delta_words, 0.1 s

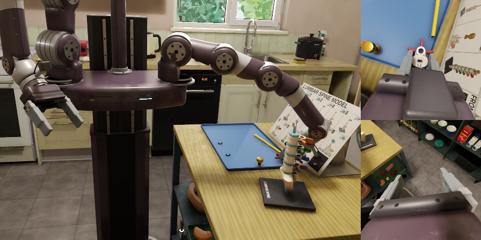R -293 324 756, 65 62 -44, -47 -13 -87, 94. L 470 590 1155, -21 80 56, 94 0 35, 41. Base. Camera 627, 2 36 93, 100 -4 0

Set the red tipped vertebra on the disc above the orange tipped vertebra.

R right 0 tipaway 0 L near 1 tipaway 0 close 10 B500500500
